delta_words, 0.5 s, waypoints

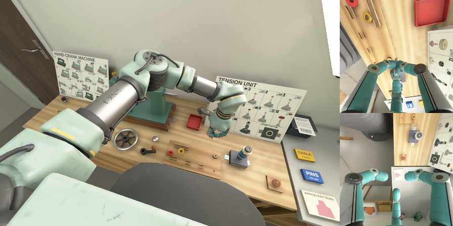R 409 298 97, 0 100 0, 73 0 69, 40, tips 0 -28 133, 24 14 133, -24 14 133. L 203 552 323, 0 100 0, 1 0 100, 0, tips 0 8 146, 7 -4 146, -7 -4 146. Base. Head 16 51. Camera 695, 0 77 63, 100 0 0

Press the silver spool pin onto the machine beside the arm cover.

R right 2 tipaway 0 open 1t500500500i500499500m500500499 L right 2 tipaway 0 open 15t500483489i477514482m523513482 B500540500
